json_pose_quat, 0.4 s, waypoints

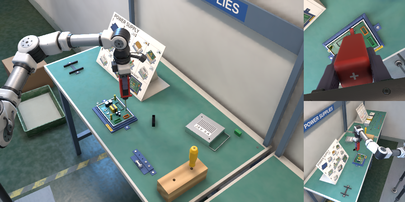R 771 74 204, 0 0 -100, -28 -96 0, 42. Base. Camera 374 -879 1094, 35 62 -70, 87 -49 0
{"arm": {"position": [0.771, 0.074, 0.204], "rotation": [0.000, -0.990, 0.139, 0.000], "gripper": 0.042}, "base": [0.000, 0.000, 0.000]}

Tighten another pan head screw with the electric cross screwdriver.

{"arm": {"position": [0.770, 0.053, 0.247], "rotation": [-0.001, -0.988, 0.155, -0.004], "gripper": 0.032}}
